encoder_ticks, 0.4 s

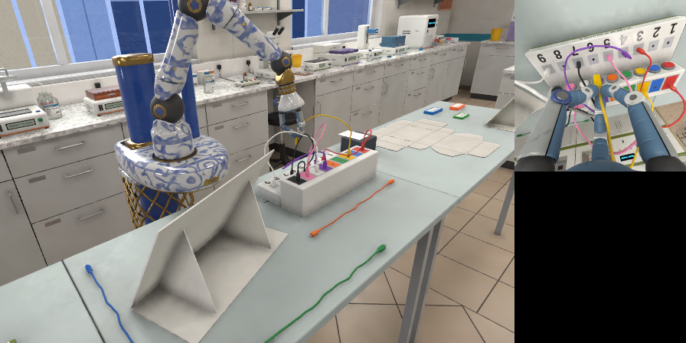R joints -33 18 27 116 -24 39 26, 333 353 202, 21 11 -97, 63 75 22, 3, tips 0 -11 146, 7 5 147, -8 4 147. Torso joints 582. Base. Camera 1109 -496 593, -69 58 -42, 66 75 -4
1674,2250,2352,3368,1773,2486,2344,3,0,-11,146,7,5,147,-8,4,147,582,0,0,2048

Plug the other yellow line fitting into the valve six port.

1512,2344,2207,3422,1521,2357,2620,0,0,-6,143,5,0,145,-7,4,147,583,0,0,2048
